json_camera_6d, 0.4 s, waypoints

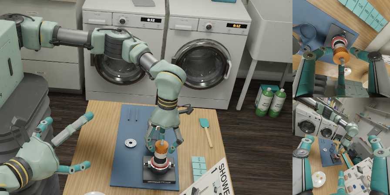R -173 89 799, 51 -37 77, 85 36 -39, 142, tips 0 -82 147, 71 41 147, -71 41 147. L 51 155 1097, -8 88 47, 84 31 -43, 50, tips 0 33 146, 29 -17 146, -29 -16 147. Camera 899, 7 -80 -59
{"right": {"position": [-0.173, 0.089, 0.799], "rotation": [0.131, -0.856, -0.499, 0.847, 0.358, -0.392], "gripper": 0.142, "thumb": [0.000, -0.082, 0.147], "index": [0.071, 0.041, 0.147], "middle": [-0.071, 0.041, 0.147]}, "left": {"position": [0.051, 0.155, 1.097], "rotation": [0.529, -0.363, 0.767, 0.845, 0.315, -0.433], "gripper": 0.050, "thumb": [0.000, 0.033, 0.146], "index": [0.029, -0.017, 0.146], "middle": [-0.029, -0.016, 0.147]}}

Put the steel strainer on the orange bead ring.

{"right": {"position": [-0.173, 0.089, 0.799], "rotation": [0.130, -0.857, -0.499, 0.848, 0.357, -0.393], "gripper": 0.142, "thumb": [0.000, -0.082, 0.147], "index": [0.071, 0.041, 0.147], "middle": [-0.071, 0.041, 0.147]}, "left": {"position": [0.051, 0.149, 1.093], "rotation": [0.526, -0.367, 0.768, 0.847, 0.310, -0.432], "gripper": 0.056, "thumb": [0.000, 0.036, 0.146], "index": [0.031, -0.018, 0.146], "middle": [-0.031, -0.018, 0.147]}}
